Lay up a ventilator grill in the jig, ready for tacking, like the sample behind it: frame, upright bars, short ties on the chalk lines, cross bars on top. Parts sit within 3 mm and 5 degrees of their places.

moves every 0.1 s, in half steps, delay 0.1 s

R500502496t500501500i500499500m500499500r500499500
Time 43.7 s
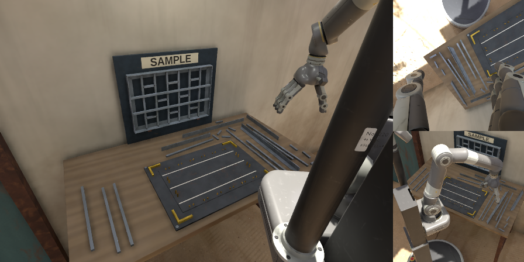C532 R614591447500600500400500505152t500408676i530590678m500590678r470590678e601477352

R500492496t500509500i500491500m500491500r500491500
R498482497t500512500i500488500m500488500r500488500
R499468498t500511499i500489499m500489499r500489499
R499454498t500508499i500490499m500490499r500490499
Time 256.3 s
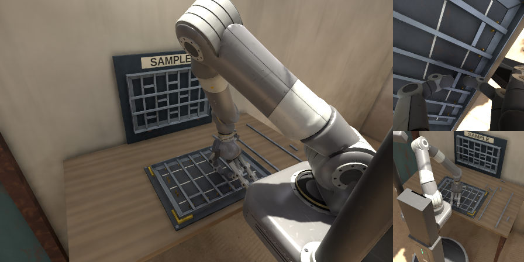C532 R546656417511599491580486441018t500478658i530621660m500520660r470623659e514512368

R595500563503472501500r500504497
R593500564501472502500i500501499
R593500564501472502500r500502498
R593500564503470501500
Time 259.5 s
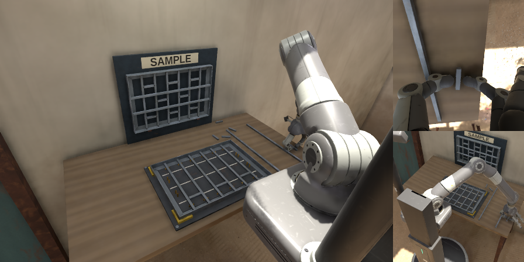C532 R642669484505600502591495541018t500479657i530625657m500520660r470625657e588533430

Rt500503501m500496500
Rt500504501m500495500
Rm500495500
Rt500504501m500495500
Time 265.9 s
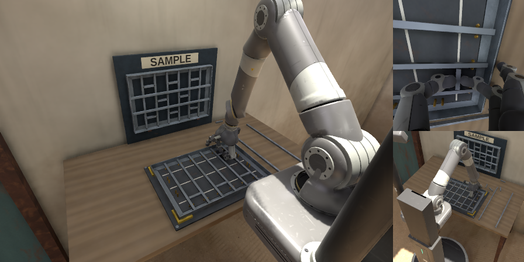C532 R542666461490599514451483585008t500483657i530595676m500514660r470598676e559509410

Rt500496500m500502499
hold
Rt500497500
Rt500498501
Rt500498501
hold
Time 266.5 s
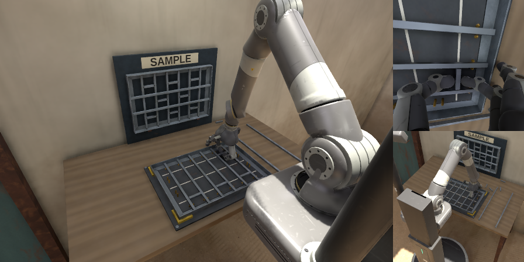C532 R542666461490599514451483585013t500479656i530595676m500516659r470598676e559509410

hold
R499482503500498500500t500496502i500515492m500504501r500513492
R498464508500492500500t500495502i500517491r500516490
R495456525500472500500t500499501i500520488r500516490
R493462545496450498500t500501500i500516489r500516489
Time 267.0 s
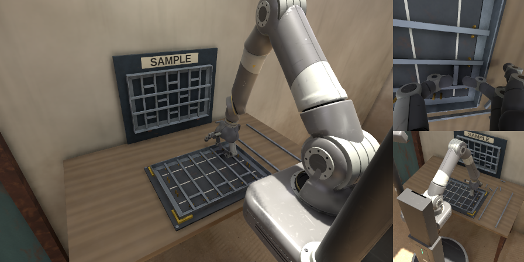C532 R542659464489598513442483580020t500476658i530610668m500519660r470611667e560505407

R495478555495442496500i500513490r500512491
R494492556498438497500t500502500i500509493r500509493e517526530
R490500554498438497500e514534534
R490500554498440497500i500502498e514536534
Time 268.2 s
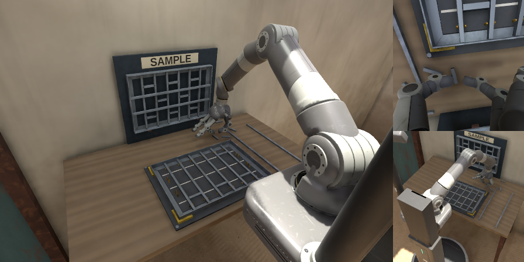C532 R536657500495600497411494456018t500478658i530624658m500519660r470625657e567530427

R494518528502468499500i500502498
R496522517502482499500
hold
R500504500501498502500
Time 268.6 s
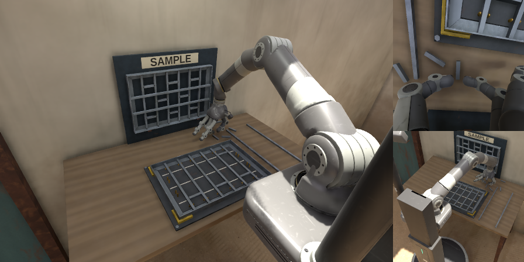C532 R536661504496600497419495442018t500478658i530623659m500519660r470625657e567537429

hold
R500500500
hold
hold
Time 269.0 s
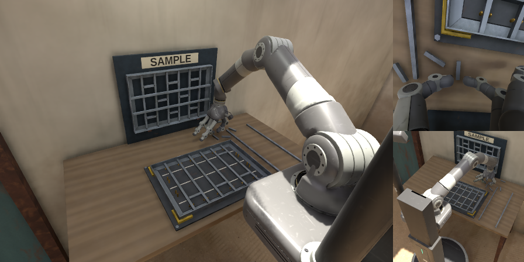C532 R536661504496600497419495441018t500478658i530623659m500519660r470625657e567537430

hold
hold
R497500499
hold
R500498500
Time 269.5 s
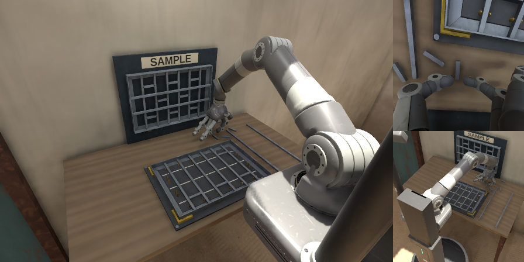C532 R535661504496600497419495441018t500478658i530623659m500519660r470625657e567537429

hold
R502508499
R502524499
R503532501
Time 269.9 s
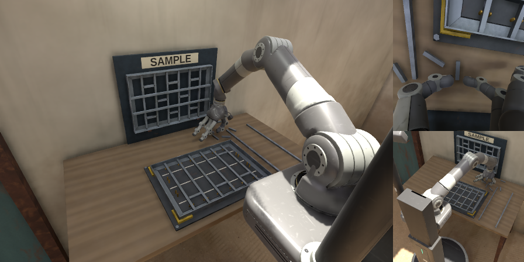C532 R535663504496600497419495441018t500478658i530623659m500519660r470625657e567538430

R501530502
R500522500
R499516498
R500510500
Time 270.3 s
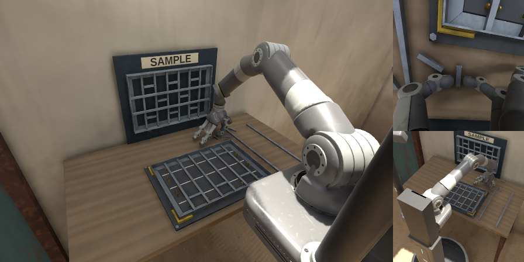C532 R536669504496600497419494441018t500478658i530623659m500519660r470625657e567542431

hold
hold
Rt500503501i500502498m500495500
Rt500504501
Rm500495500
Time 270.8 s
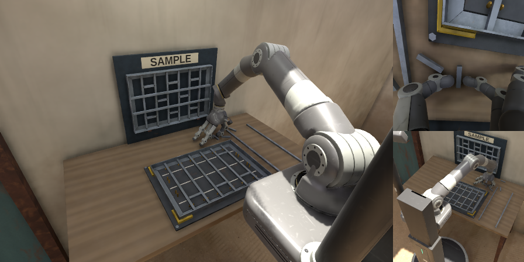C532 R536669504496600497419495441015t500480657i530622659m500518660r470625657e567542431

Rt500504501m500495500
Rm500495500
Rt500503500m500494499
Rt500503498i500501499m500491495r500498502
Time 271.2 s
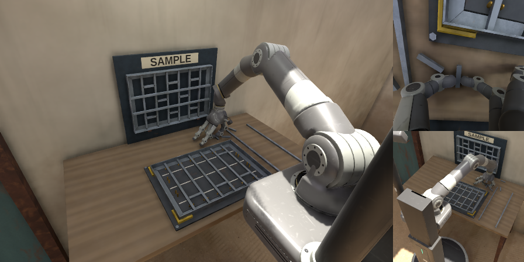C532 R536669504496600497419495441007t500483658i530622660m500513661r470625657e567542431

Rt500509494i500498502m500483489r500494505
Rt500513491i500494505m500477483r500493506
R499502498i500492506r500492506
Rt500514492i500491506m500477485r500492506
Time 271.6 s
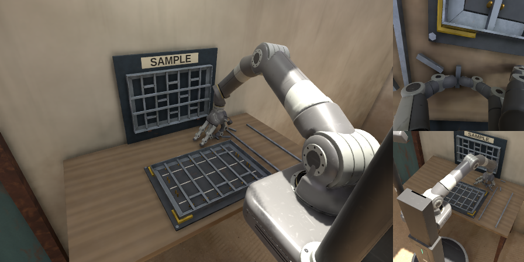C532 R536669504496600497419495441003t500484657i530618663m500511659r470619662e567542431

Ri500494504r500492506
Ri500497502r500492505
R503500501i500498502r500492505
R503484501t500514492r500492505
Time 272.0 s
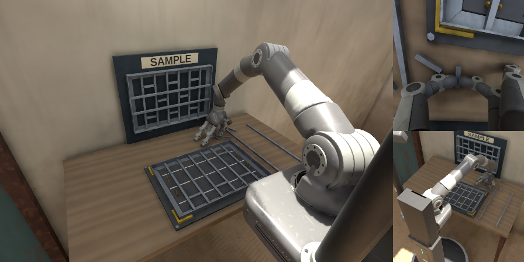C532 R535669504495600496419494441003t500485657i530610669m500511660r470610668e567542431

R498466497503504498500r500492505
R483446473503518501500r500492505
R467438445502534503500
R456454428502546503500i500499501r500496502
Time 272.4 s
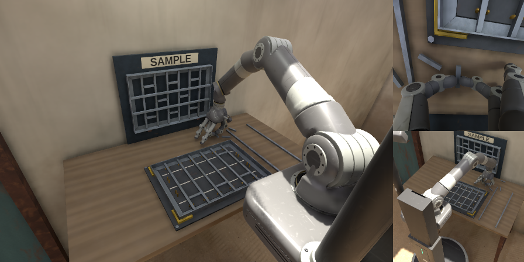C532 R533660500494600498414494449003t500485657i530608670m500511660r470601674e566529426

R450480418503554505500
R445496414505556504500
R445498411505554504500
R445500411505554504500i500501499r500498500e437454439
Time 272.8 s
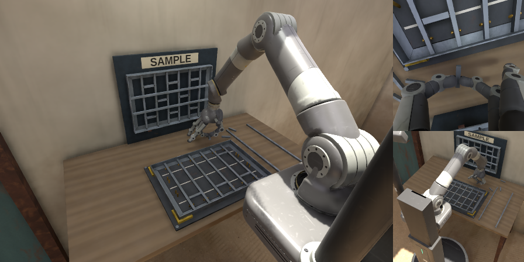C532 R521656482491599505401492488003t500485657i530606672m500511660r470598675e557515414

R448500415505556504500
R447500418507554503500
R448500419507550500500r500498501
R449500421507550500500
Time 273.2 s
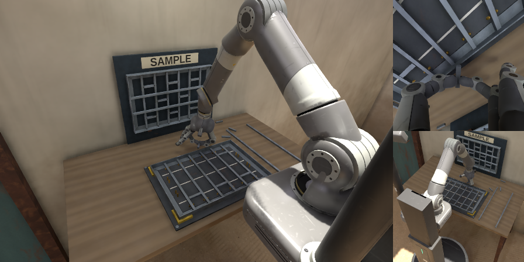C532 R509656463492599514405488529003t500485657i530603674m500511660r470596675e540508399

R449500421507550500500e430488421
R449500421507550500500e437494421
R450500423506550498500e433502415
R450504423506548498500e434510412
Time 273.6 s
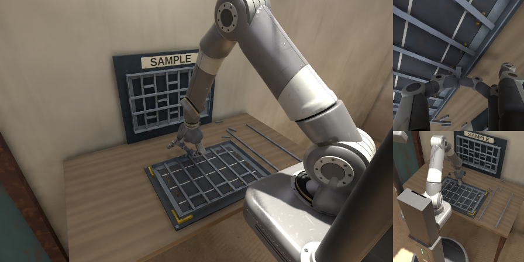C532 R498656445498598521423485562003t500485657i530603674m500511660r470594676e525507381

R455508429505544497500e435518414
R464512445505536497500e445524429
R476518466503524498500
R489516483502512499500
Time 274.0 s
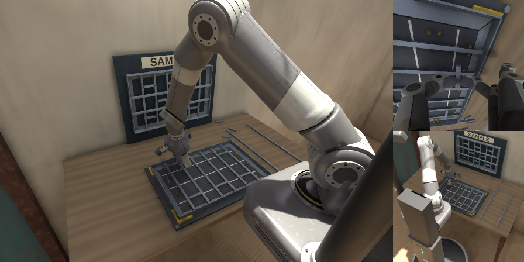C532 R489658432507597524445484582003t500485657i530603674m500511660r470594676e514511366

R497508495
hold
hold
hold
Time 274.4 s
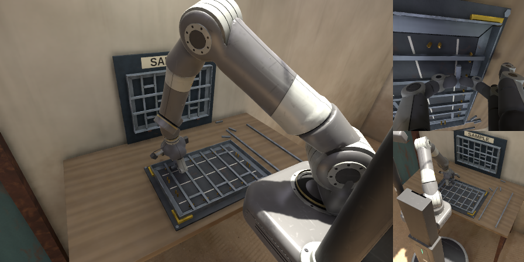C532 R488660430508597524447483583003t500485657i530603674m500511660r470594676e512512365

R502500499
R502502499
R499508498499498503500
R499514498
R502514499
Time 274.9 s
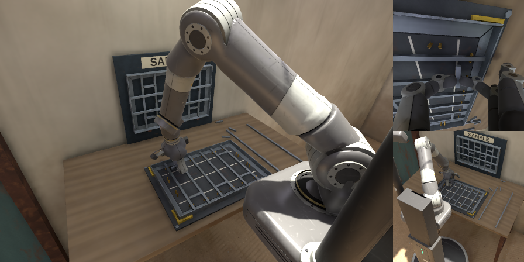C532 R488661430507597524447483583003t500485657i530603674m500511660r470594676e512513366

R500512500499500503500
R499510498497500507500
R499508498492500510500
R501508502489500516500
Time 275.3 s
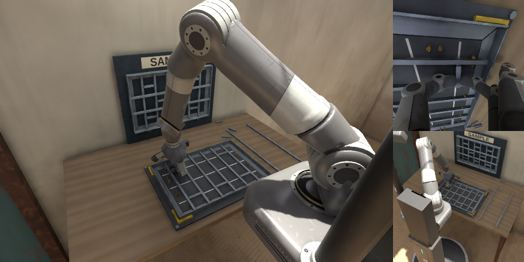C532 R488664430504597523447483583003t500485657i530603674m500511660r470594676e514513371

R504510502489500519500
R504508502490500518500
R501504502493500512500
hold
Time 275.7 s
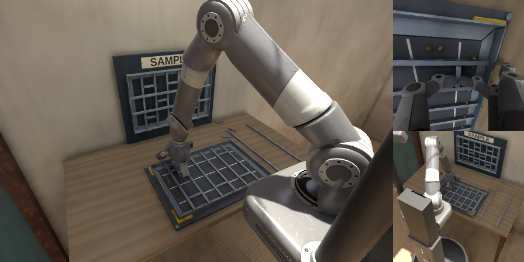C532 R488666430492598516450482585003t500485657i530603674m500511660r470594676e523510384

R500502500499500503500
hold
hold
Rt500511493m500481488
